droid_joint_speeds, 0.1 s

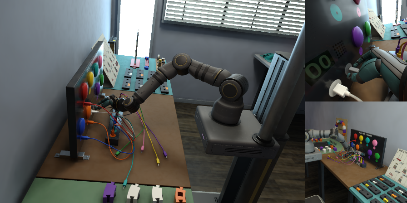R joints 38 78 43 82 27 -56 18, 682 -144 81, 87 8 -49, 9 -100 0, 12, tips 13 23 105, 13 57 105, 6 37 58. Torso joints 588. Base. Camera 488 941 734, -7 -88 -48, -99 2 12

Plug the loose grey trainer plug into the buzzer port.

[0.03, -0.02, 0.15, -0.02, 0.45, -0.03, -0.51, 0.87, 0.000, 0.000, 0.000, 0.000, 0.000, 0.000, 0.000, 0.000, 0.000, 0.010, 0.000, 0.000, 0.00]
